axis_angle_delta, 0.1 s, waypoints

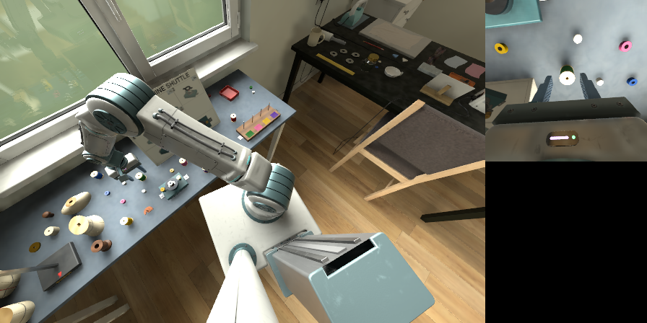R 426 458 56, 0 1 -100, -29 96 0, 52. Base. Camera -22 124 764, 39 -18 -90, -42 -91 0

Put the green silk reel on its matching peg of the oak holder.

position: 0.1 0.1 -2.6; rotation: -0.09 0.03 -1.00 0.9
base: 0.0 0.0 0.1
